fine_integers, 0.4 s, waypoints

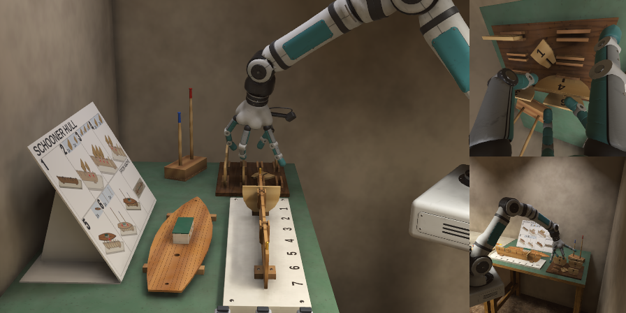R 691 44 112, 29 -17 -94, 31 95 -8, 63, tips 0 -40 146, 109 -35 133, 23 32 146, -23 32 146, -112 -37 129. Base. Camera -173 1214 517, 59 -76 -28, -79 -62 1
69133,4402,11204,4296,27807,-1851,6329,0,-3964,14644,10856,-3531,13307,2305,3221,14631,-2319,3221,14612,-11242,-3687,12942,0,0,0

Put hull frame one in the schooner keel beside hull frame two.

69044,2754,11231,-1875,29227,-1220,6371,0,-3978,14642,11283,-3657,12885,2312,3249,14626,-2329,3248,14606,-11248,-3697,12933,0,3,0
